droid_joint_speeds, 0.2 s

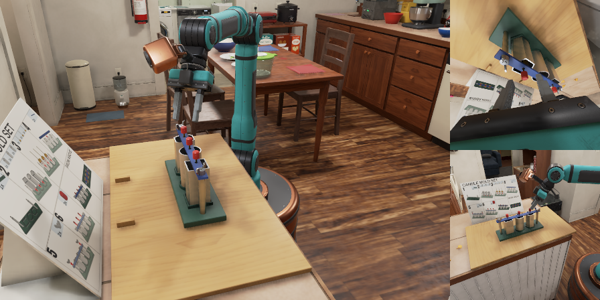R joints 18 -8 96 1 61 0, 655 -195 187, 49 -15 -86, 31 95 1, 45. Base. Camera 1549 -106 537, -89 1 -45, 2 100 -1

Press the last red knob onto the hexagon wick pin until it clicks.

[0.01, -0.13, -0.14, 0.03, 0.28, -0.05, 0.55, 0.000, 0.000, 0.00]
